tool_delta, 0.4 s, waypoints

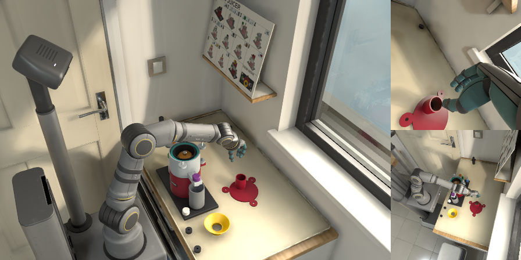R 154 1006 1101, -1 100 1, 69 0 72, 27, tips 13 20 105, 18 59 106, 3 59 105. Base. Camera 1177, 0 62 78, 100 0 0

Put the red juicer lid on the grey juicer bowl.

R478518586500498500501t500500500m500500500 B500500500
